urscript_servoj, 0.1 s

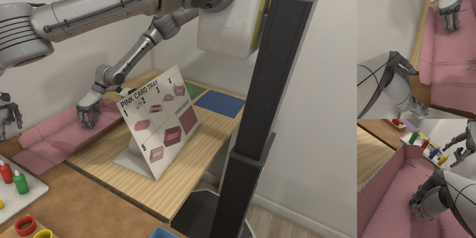R joints 62 0 -101 59 79 -17 -11, 541 217 18, 0 6 -100, 11 99 6, 0, tips 18 43 132, 25 55 135, 6 53 135, -11 55 131. L joints 44 62 -67 68 107 -44 -53, 626 481 98, -11 13 -99, -59 79 17, 57, tips 10 -1 134, 17 -101 135, 7 -47 80, -11 -44 71. Torso joints 940. Base. Camera -196 785 630, 40 -74 -54, -86 -51 7
servoj([1.0813, 0.0069, -1.7709, 1.0246, 1.3830, -0.2995, -0.1885]) # right
rq_move(255) # right
set_thumb([0.018, 0.043, 0.132]) # right
set_index([0.025, 0.055, 0.135]) # right
set_middle([0.006, 0.053, 0.135]) # right
set_ring([-0.011, 0.055, 0.131]) # right
servoj([0.7748, 1.0769, -1.1652, 1.1939, 1.8640, -0.7753, -0.9321]) # left
rq_move(115) # left
set_thumb([0.010, -0.001, 0.134]) # left
set_index([0.017, -0.101, 0.135]) # left
set_middle([0.007, -0.047, 0.080]) # left
set_ring([-0.011, -0.044, 0.071]) # left
set_torso([0.940])
set_base([0.000, 0.000, 0.0000])

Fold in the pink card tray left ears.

servoj([1.0752, -0.0017, -1.7754, 1.0074, 1.3934, -0.3022, -0.2022]) # right
set_thumb([0.018, 0.044, 0.132]) # right
set_middle([0.007, 0.053, 0.135]) # right
set_ring([-0.011, 0.056, 0.131]) # right
servoj([0.7843, 1.0434, -1.2219, 1.1568, 1.8371, -0.6912, -0.8236]) # left
set_thumb([0.011, -0.001, 0.134]) # left
set_index([0.016, -0.101, 0.135]) # left
